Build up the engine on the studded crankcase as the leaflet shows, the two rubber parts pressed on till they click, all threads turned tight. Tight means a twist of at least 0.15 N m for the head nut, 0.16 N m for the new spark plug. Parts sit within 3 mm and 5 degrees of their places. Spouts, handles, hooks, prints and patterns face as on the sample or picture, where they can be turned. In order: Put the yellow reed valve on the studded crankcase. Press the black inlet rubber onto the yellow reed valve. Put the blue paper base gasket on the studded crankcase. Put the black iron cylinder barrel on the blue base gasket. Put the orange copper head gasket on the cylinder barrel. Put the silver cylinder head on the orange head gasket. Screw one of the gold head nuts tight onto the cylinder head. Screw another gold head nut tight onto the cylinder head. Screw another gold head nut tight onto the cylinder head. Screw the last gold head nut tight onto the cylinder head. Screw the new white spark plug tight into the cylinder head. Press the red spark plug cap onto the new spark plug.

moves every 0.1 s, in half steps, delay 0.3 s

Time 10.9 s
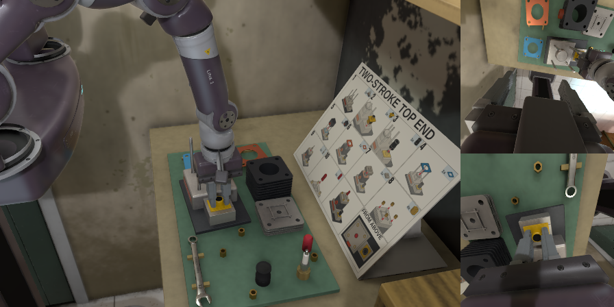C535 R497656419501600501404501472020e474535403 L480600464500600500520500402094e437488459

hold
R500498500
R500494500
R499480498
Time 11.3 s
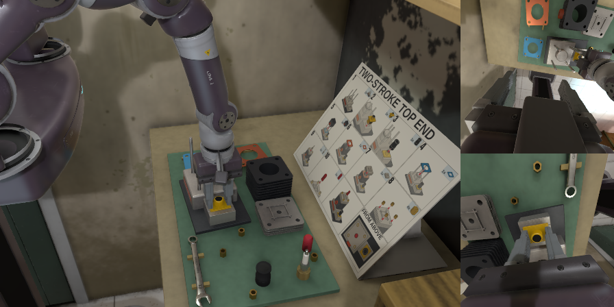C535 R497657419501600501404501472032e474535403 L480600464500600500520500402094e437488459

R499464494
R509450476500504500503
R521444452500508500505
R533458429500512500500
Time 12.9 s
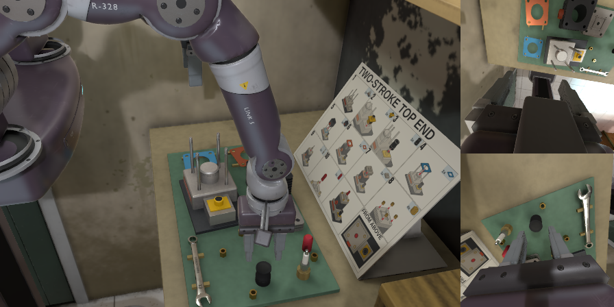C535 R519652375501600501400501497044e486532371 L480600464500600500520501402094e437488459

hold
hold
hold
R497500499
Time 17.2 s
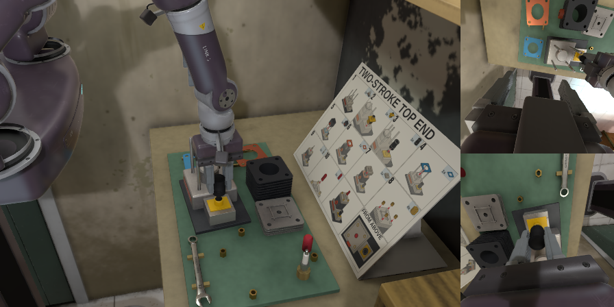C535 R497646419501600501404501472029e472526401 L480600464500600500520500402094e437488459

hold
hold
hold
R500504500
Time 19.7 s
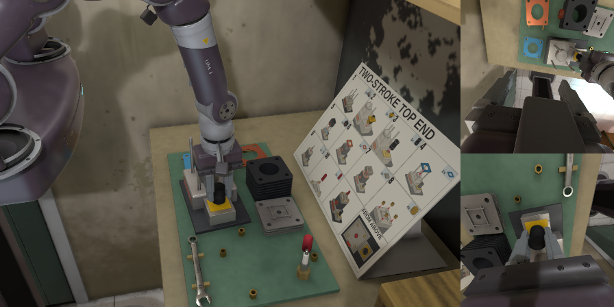C535 R497652419501600501404501472030e473531402 L480600464500600500520500402094e437488459

R497518499
R497518499
R497524499
R497530499
R497532499
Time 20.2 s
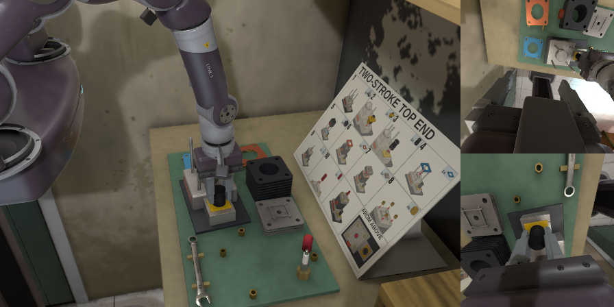C535 R497654419501600501404501472029e474533402 L480600464500600500520500402094e437488459

hold
R497530499
hold
R497528499
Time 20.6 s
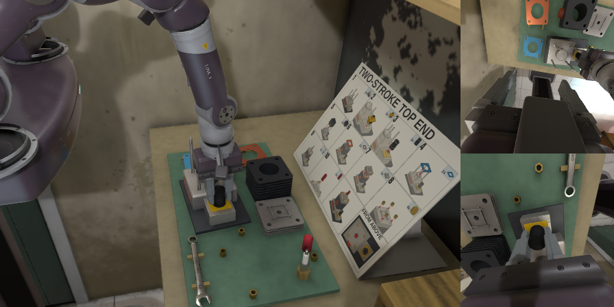C535 R497654419501600501404502472029e474533403 L480600464500600501520501402094e437488459

R497520499
R497510499500500500508
R497502499
R497494499
R497492499
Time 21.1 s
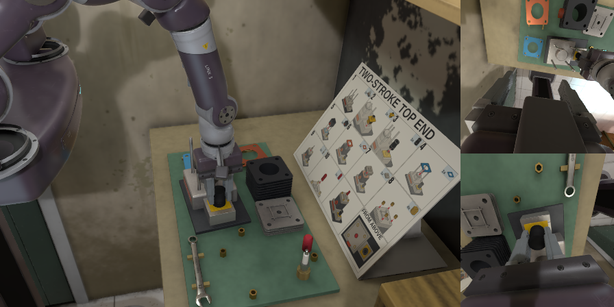C535 R497654419501600501404501472029e474533402 L480600464500600500520501402094e437489459

hold
hold
hold
hold
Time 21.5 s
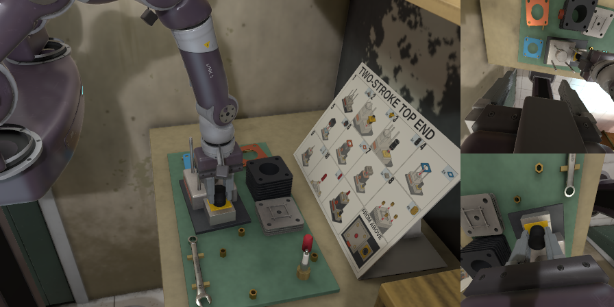C535 R497653419501600501404501472030e474532402 L481600464499600500520500402094e437489459

hold
R500502500
R498504501500500500515
R497504499
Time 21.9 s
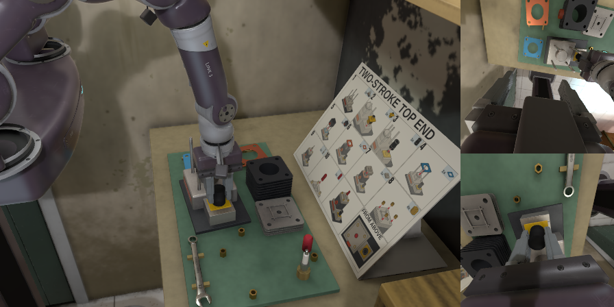C535 R497653419501600501404501472030e474532402 L480600464500600500520500402094e437488459

hold
hold
R497496499 L497500499500502500500
R497482499 L498504501500512500500
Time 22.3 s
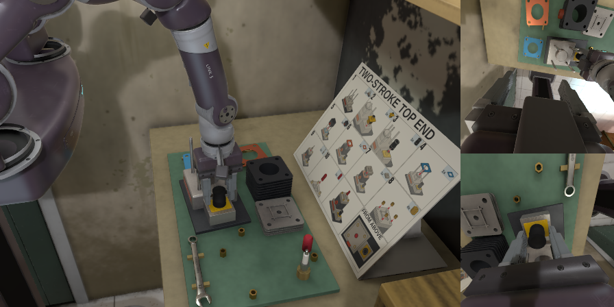C535 R497654419501600501404501472045e474533403 L480600464500600500520500402094e437488459

R501462497 L499514503500528500500
R510436493 L501548506500554500500
R522418484500502500503 L500584511500578500500
R540418472500504500500 L501604513499588498500
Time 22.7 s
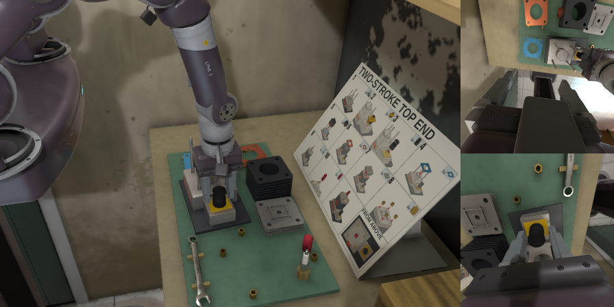C535 R497652419501600501404501472045e473531402 L480601464500600500513500401094e437489459

R556426463498504501500 L501608513501588497500
R565436455499504503500 L500608511501586497500
R573442451500506500504 L500608511501584497500
R576450448500506500500 L500610511501580497500
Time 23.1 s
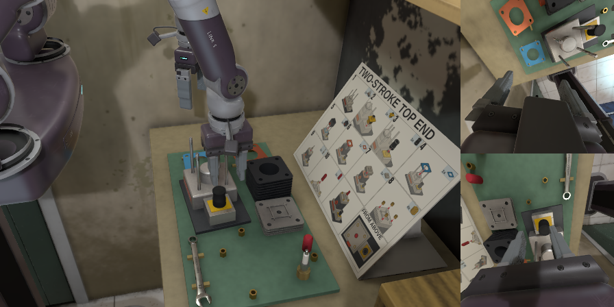C535 R503635415502600501404502473048e472520397 L481619467499600500459499409094e448497461

R576456448498506501500 L499606509501574497500
R572464450497506499500 L499602507499564498500
R565472455499504498503 L499592507499552498500
R547486467500504500500 L498570505501534497500
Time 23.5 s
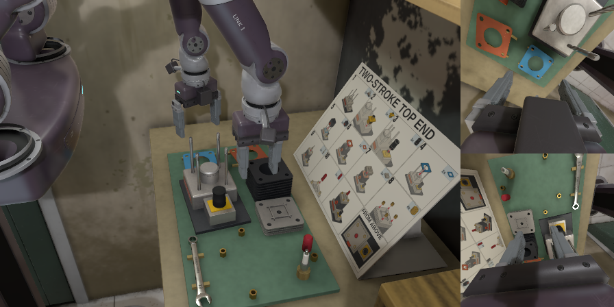C535 R519624405501600501403501477052e475514387 L481642469500600500414499448094e462515465

R528494479 L496548502501518497500
R511498491 L497530499
L497518499
L498508501
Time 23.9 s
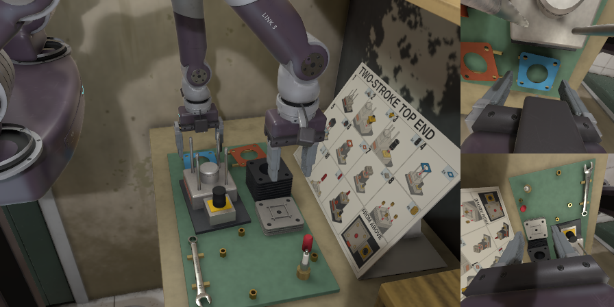C535 R531619397500600501402501480055e480516381 L482660470500600499402500479094e469532468

hold
hold
hold
hold
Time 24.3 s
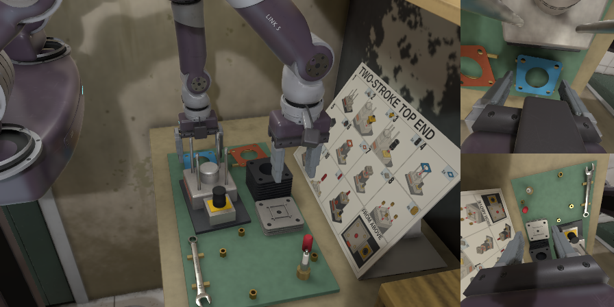C535 R532619396501600501402501480055e481517381 L481663470500600500402500480094e469537468

R497498499
L497496499
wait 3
L497508499
L497516499501500502500
L497518499
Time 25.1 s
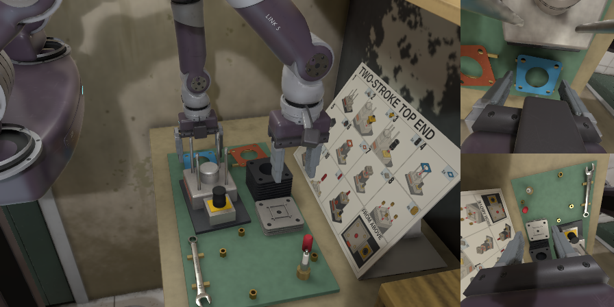C535 R532619396501600501402501480055e481517381 L481663470500600500402500480094e469537468

L498516501
hold
L497502499
hold
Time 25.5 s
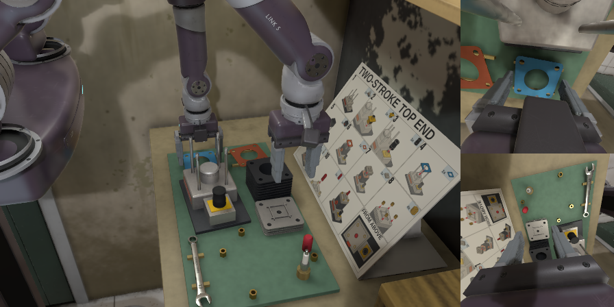C535 R532619396501600501402501480055e481517381 L481666470499600500402499480094e471539468

L497498499502500499492
hold
L499498498500500500500
hold
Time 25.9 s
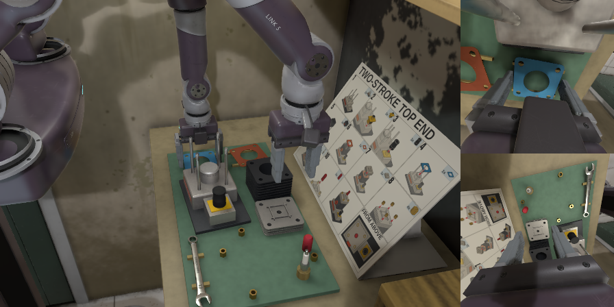C535 R532619396501600501402501480055e481517381 L481667470500600500402500480094e471541468

L498490501
L498478501
L498456501
L497430499
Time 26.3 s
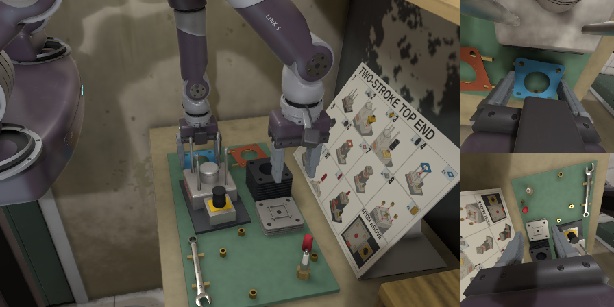C535 R532619396501600501402501480055e481517381 L481667470500600500402500480086e471541467

L499412498
L498406494
L500404489
L503404481
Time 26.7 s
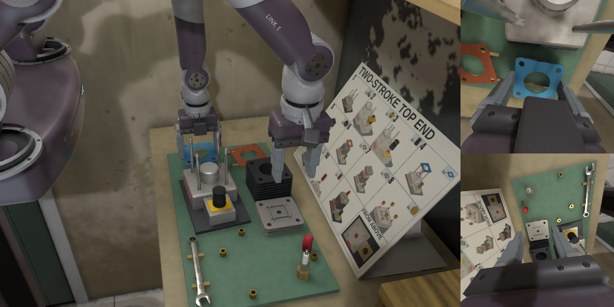C535 R532619396501600501402501480055e481517381 L481658470500600500402500480086e469532467

L504408470500498500500
L509414455500496500500
L512424441499496503500
L513438429499494503500
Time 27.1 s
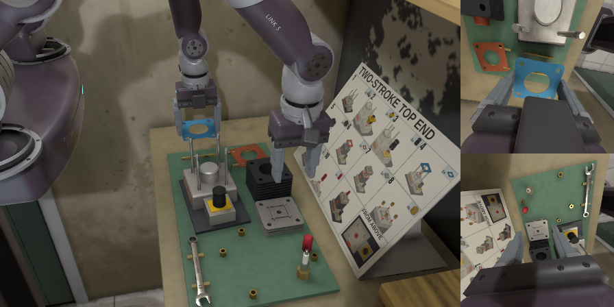C535 R532619396501600501402501480055e481517381 L482638468500600500402500480086e461514464

L516458419498492501500
L517480412500492500500
L516504421500494500500
L512526441498496501500
